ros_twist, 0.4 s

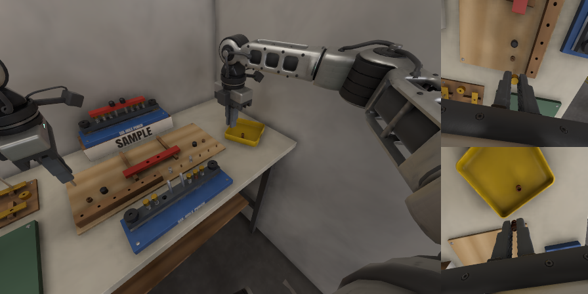R 545 -233 73, 0 0 -100, -94 -33 0, 9. L 447 186 109, 0 0 -100, -94 -33 0, 11. Base. Camera 118 -30 386, 70 -27 -67, -36 -93 0

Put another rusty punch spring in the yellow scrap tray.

right_twist: {linear: {x: 0.058, y: -0.080, z: -0.051}, angular: {x: 0.00, y: 0.00, z: 0.00}}
right_gripper: {position: 0.000}
left_twist: {linear: {x: 0.000, y: 0.000, z: 0.000}, angular: {x: 0.00, y: 0.00, z: 0.00}}
left_gripper: {position: 0.000}
cmd_vel: {linear: {x: 0.000, y: 0.000}, angular: {z: 0.000}}
